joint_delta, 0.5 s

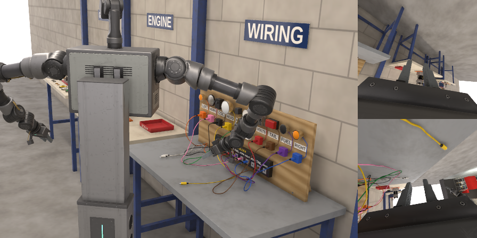R joints -24 76 -27 106 -14 21 30, 315 -390 138, 37 70 -61, -89 45 -2, 30. L joints 19 84 -84 110 20 -14 70, 383 487 137, 69 -18 -71, 26 97 0, 30. Torso joints 937. Base. Camera -1596 -484 865, 95 12 -27, 13 -99 3

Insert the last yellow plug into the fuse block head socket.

R692431390471235462314500 L500500500500500500500500 B500500500
